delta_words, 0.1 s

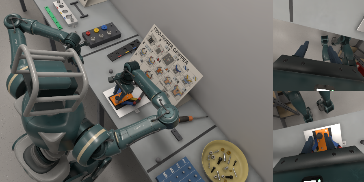R 42 1087 657, -25 96 -16, -57 -1 82, 38. L -198 1089 823, 0 100 0, 56 0 -83, 65. Base. Camera 1995, 11 84 53, 99 -13 0

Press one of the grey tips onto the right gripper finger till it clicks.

R right 18 up 7 near 15 tipaway 3 ccw 8 L right 0 B500500500
